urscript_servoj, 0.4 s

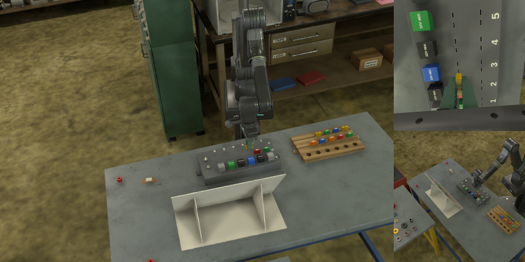R joints -4 37 87 0 56 80, 552 -27 106, 0 0 -100, -97 -24 0, 8. Torso joints 501. Base. Camera 1976 -102 1406, -76 -8 -64, -2 100 -9
servoj([-0.0775, 0.6452, 1.5264, 0.0047, 0.9709, 1.4027])
rq_move(237)
set_torso([0.501])
set_base([0.000, 0.000, 0.0000])

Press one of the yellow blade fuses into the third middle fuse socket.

servoj([-0.0587, 0.6850, 1.5304, -0.0007, 0.9239, 1.3871])
rq_move(255)
set_base([0.000, 0.000, -0.0001])
